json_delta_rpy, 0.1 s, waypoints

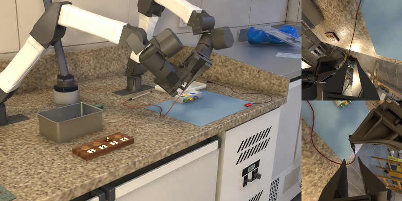R 447 130 125, 14 74 -66, 32 60 73, 29. L 423 186 109, 20 -76 -62, 62 58 -52, 16. Camera 1181 -744 428, -67 68 -30, 71 70 2

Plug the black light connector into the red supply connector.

{"right": {"position": {"x": 1.4, "y": 3.0, "z": 2.6}, "rotation": {"roll": 0.4, "pitch": -1.0, "yaw": 0.2}}, "left": {"position": {"x": -0.1, "y": 0.1, "z": -0.1}, "rotation": {"roll": 0.1, "pitch": 0.0, "yaw": -0.2}, "grip": 0.08}}
